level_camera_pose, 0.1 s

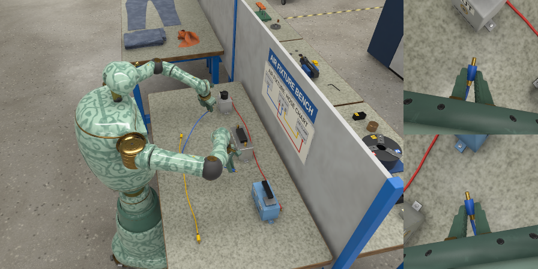R 113 1186 998, 27 95 -14, -45 0 -89, 15. L 15 1186 1484, 20 96 21, 71 0 -70, 15. Base. Camera 1281, -2 69 73, 100 3 0
R528797500527595486455500411015 L504797621520596521571500430015 B500500500

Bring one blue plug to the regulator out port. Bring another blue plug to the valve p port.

R527797514528595492472500404000 L505797624524596516557499418000
